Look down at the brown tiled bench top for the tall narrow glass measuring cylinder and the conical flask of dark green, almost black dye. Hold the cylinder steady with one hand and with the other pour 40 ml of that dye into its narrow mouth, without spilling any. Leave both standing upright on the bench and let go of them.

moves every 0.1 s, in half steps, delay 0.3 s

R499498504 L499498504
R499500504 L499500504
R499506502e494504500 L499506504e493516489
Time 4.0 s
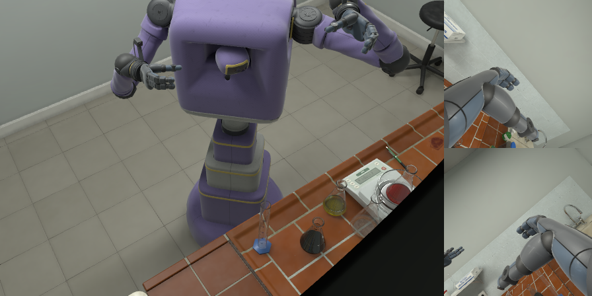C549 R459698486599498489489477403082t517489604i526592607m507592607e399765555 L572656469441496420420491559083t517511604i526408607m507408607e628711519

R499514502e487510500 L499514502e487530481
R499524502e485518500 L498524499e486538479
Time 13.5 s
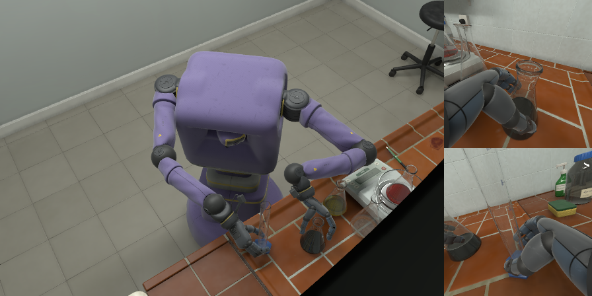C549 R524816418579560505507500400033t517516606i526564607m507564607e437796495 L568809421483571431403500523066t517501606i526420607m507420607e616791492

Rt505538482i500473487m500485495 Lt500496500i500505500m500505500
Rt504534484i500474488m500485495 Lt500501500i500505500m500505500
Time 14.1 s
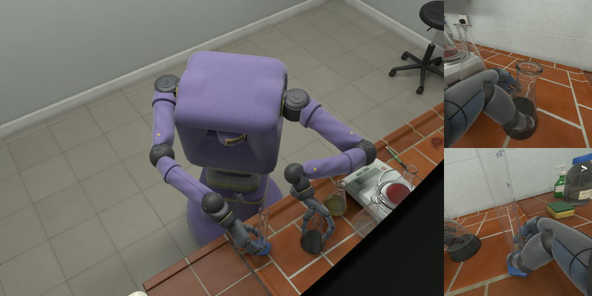C549 R523816418579560505507500400021t520524605i526560606m507560606e436796495 L568809421484571431403500523055t517498606i526427607m507427607e616791492

Rt495513496i500490497m500496499 Lt500501500
Rt494508498i500493498m500498500 Li500505500
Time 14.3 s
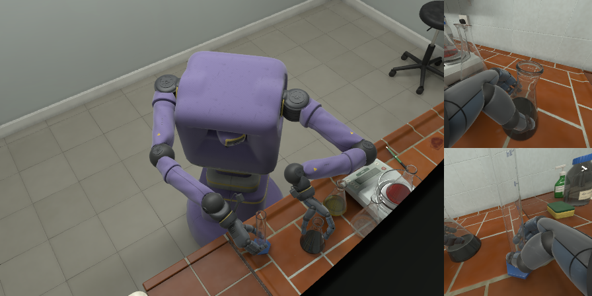C549 R523816418579561505507500400020t521523605i526559605m507559605e437796495 L568809421484571431403500523056t517499606i526427607m507427607e616791492

R498500506t493504499i500496499m500499500
R500500508493500502500t494503499i500497499 Lt500493500i500505499m500503499
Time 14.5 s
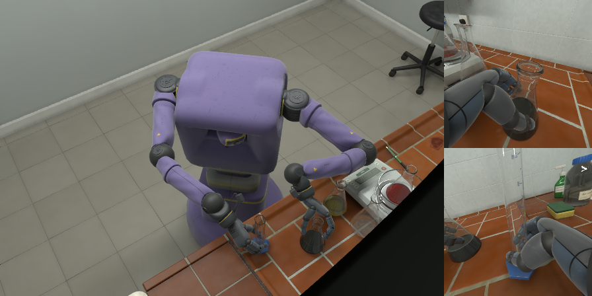C549 R523816418579560505507500400018t521525604i526558606m507558606e436796495 L568809421484571431403500523056t517499606i526428607m507427607e616791492

R499502510487500502500t496503499i500497499m501500500e487494500 Lt501476499i500516497m500509499
R499502510482500503500t498503499i500498499e484488499 Lt502461494i500526492m500514497
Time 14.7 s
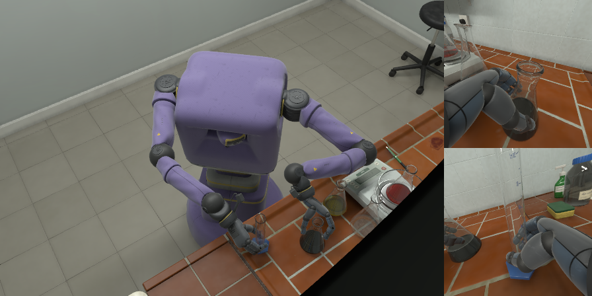C549 R523816418579560505507500400019t520524605i526559606m507559606e436796495 L568809422484571431403500523056t517499606i526428607m507428607e616791492

R500502513480500502500e485494500 Lt502457491i500528491m500515497
R500504513482500503500t499505499i500496499 L499498502t502457489i500529489m500517496
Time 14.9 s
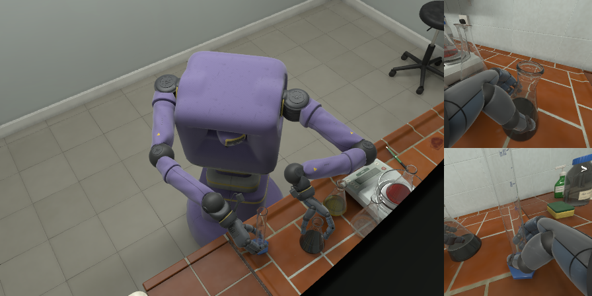C549 R523816418579561504507498400022t516521605i526559606m507559606e436796495 L568809421484571431403500523055t517499606i526428607m507428607e616791492

R500502513486500504500t500508498i500493498m500497499 Lt501457489
R501502511491500503500t500513497i500490497m500495499
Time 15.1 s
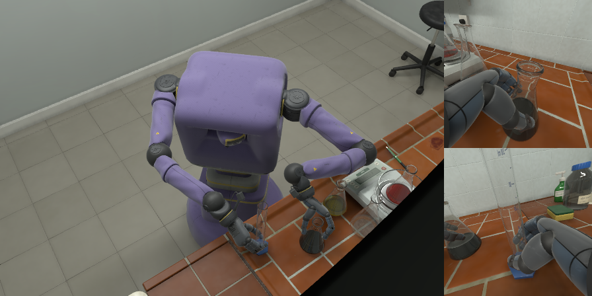C549 R523816419578562500507492401023t516521605i526560606m507560606e434794495 L568809422483571431403500523050t518496606i526430606m507430606e616791492

R501502509494500500500t500514496i500488496m500494498 Lt499458489m500517496
Rt500515496i500487496m500493498
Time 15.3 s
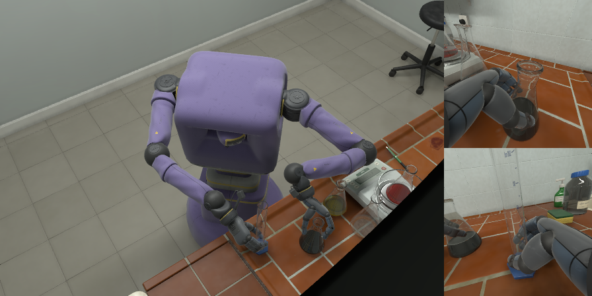C549 R524817419578563496507485401022t516522605i526560606m507560606e432794495 L568809421483571431403500523049t519495606i526431606m507431606e616791492

Rt500516495i500486495m500492498
hold
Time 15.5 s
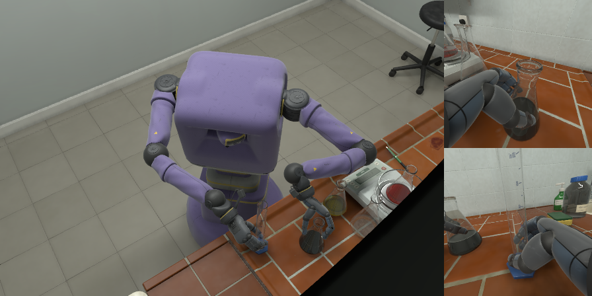C549 R524817420577564493507481402021t516523604i526560606m507560606e431795495 L568809422483571431403500523048t520495606i526431606m507431606e616791492

Rt499515496i500487496m500493498
Rt499513497i500489497m500494499 L499496502t497458489i500529489
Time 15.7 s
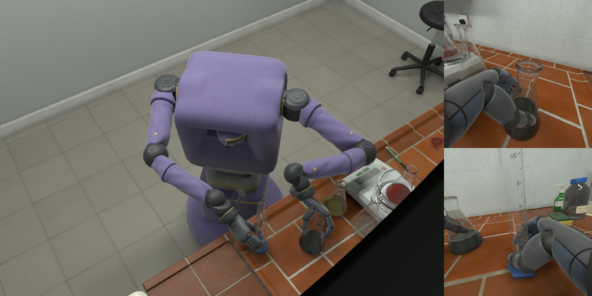C549 R524817420577563492507479402019t517524604i526559606m507559606e431795495 L568809422483571431403500523048t520495606i526431606m507431606e616791492

Rt498512497i500490497m500495499 L496480501
Rt498510498i500491498 L493458496499502498500
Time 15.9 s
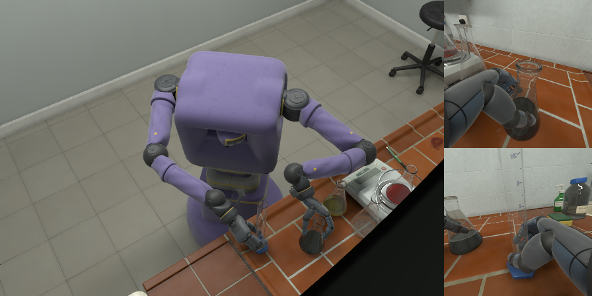C549 R524817420577563492507479402019t517524604i526559606m507559606e431795495 L568809422483571431403500523048t520495606i526431606m507431606e616791492

Rt498507498i500493498m500497499 L486438490493508488500
Rt497505499i500495499 L482426484490512478500e482470482
